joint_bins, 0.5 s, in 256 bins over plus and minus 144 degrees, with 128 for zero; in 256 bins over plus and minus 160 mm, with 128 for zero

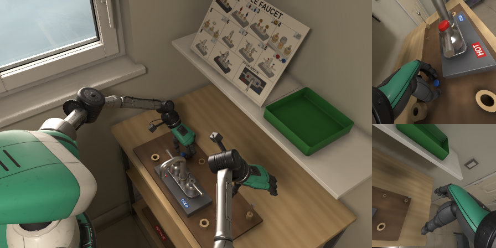R joints 101 17 -87 84 -117 82 -112, 570 27 327, 0 0 -100, 100 0 0, 96, tips 15 -12 123, 21 106 124, 4 106 125, -13 107 122, -28 104 102. L joints 69 63 -94 56 139 -52 -88, 502 444 29, 0 -1 -100, -57 82 0, 33, tips 15 -23 124, 24 -71 126, 6 -71 125, -10 -41 65, -22 -39 59. Torso joints 303. Base. Camera 195 -479 1237, 22 65 -73, 95 -31 2

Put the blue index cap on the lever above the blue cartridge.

128 128 128 128 128 128 128 255 128 128 128 128 128 128 128 128 128 128 128 128 128 128 128 128 127 128 127 128 128 128 64 128 125 128 127 133 128 128 132 128 128 128 128 128 128 128 128 128 128 128
